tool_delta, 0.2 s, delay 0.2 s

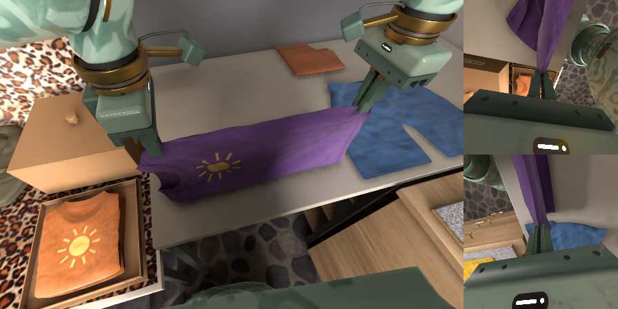R 243 263 291, 0 100 -3, -26 2 96, 4. L -123 264 194, 0 100 -3, 25 -3 -97, 4. Base. Head -8 56. Camera 564, 0 83 56, 100 0 0

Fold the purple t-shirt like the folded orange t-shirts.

R500516511506500500498 L500485511493500499497
